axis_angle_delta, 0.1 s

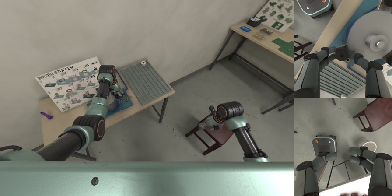R 351 -347 970, 1 1 -100, 7 -100 0, 26, tips 0 -22 130, 12 21 131, -12 21 131. L 587 211 955, 0 0 -100, 40 92 0, 33, tips 0 25 146, 12 -24 147, -12 -26 147. Base. Head 0 57. Camera 123 -1 1654, 54 0 -84, 0 -100 0

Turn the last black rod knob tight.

right position: 0.0 0.0 0.0; rotation: -0.83 -0.54 0.08 0.1; gripper: 2.6; thumb: 0.0 -0.1 0.1; index: 0.0 0.0 0.0; middle: 0.0 0.0 0.0
left position: -0.1 0.0 0.0; rotation: 0.00 0.00 1.00 28.0; gripper: 3.4; thumb: 0.0 0.1 0.0; index: 0.0 -0.2 0.0; middle: 0.0 0.1 0.0
base: 0.0 0.0 0.0
